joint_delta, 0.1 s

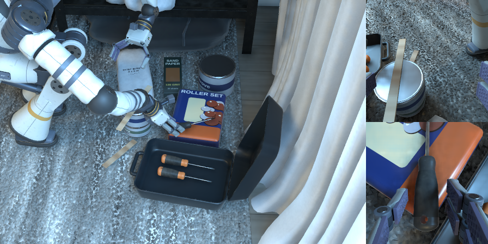R joints 101 26 69 81 11 37 81, 544 -78 103, 52 24 -82, 42 -91 0, 50. L joints 139 32 20 97 25 -45 17, 356 99 251, -34 -80 -50, -91 41 -3, 120. Torso joints 15. Camera 607 -1344 1471, -2 68 -73, 100 3 1

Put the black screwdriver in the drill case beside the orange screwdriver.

R494494502486495492502500 L500500500500500499500500
